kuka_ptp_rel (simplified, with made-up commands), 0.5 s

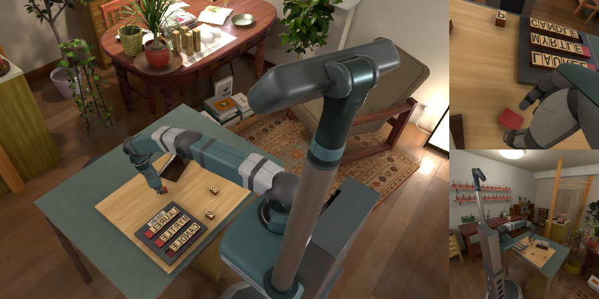R joints -6 87 41 78 -142, 616 26 56, 11 -36 -93, -88 40 -26, 21, tips 15 22 124, 15 71 126, 6 43 74. Torso joints 800. Base. Camera -181 559 1247, 45 -53 -72, -75 -66 3

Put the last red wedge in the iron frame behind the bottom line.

PTP_REL {A1 0.23, A2 3.17, A3 -2.76, A4 -0.42, A5 -0.20}
GRIP(10.5)
SET_thumb({thumb_x 0.2, thumb_y 5.9, thumb_z 0.1})
SET_index({index_x 0.2, index_y -0.2, index_z -0.1})
